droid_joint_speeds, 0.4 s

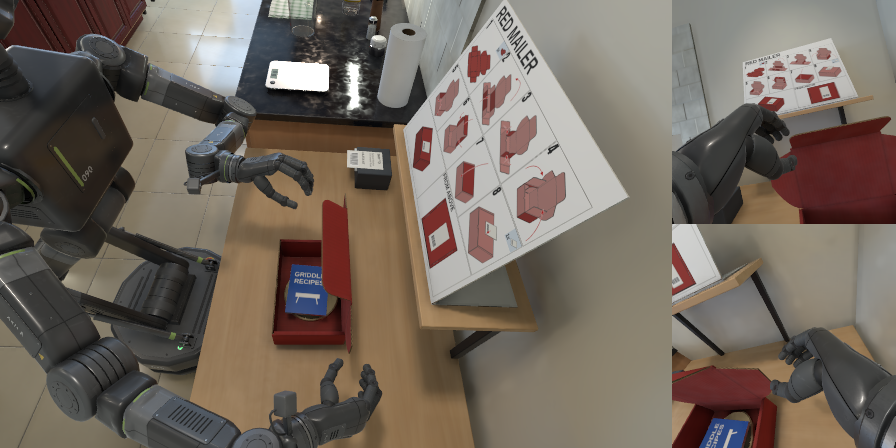R joints 61 37 -16 45 88 -66 8, 675 -355 994, 13 84 -53, 99 -16 0, 35, tips 15 22 125, 21 72 125, 4 71 125, -12 72 122, -28 74 109. L joints 59 16 -69 116 -27 -83 91, 532 -40 1079, 80 -32 -51, -58 -25 -77, 34, tips 15 -23 124, 21 -72 125, 4 -71 125, -13 -72 121, -28 -74 109. Torso joints 281. Base. Camera 609 -492 1647, 1 57 -82, 99 9 7

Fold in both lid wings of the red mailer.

[0.00, 0.00, 0.00, 0.00, 0.00, 0.00, 0.00, 0.64, 0.000, 0.000, 0.000, 0.000, 0.000, 0.000, 0.000, 0.000, 0.000, 0.000, 0.000, 0.000, 0.000, 0.000, 0.000, -0.16, 0.47, 0.45, 0.23, 0.79, 0.30, 0.23, 0.65, 0.000, 0.000, 0.000, 0.000, 0.000, 0.000, 0.000, 0.000, 0.000, 0.000, 0.000, 0.000, 0.000, 0.000, 0.000, -0.001, 0.000, 0.000, 0.000]
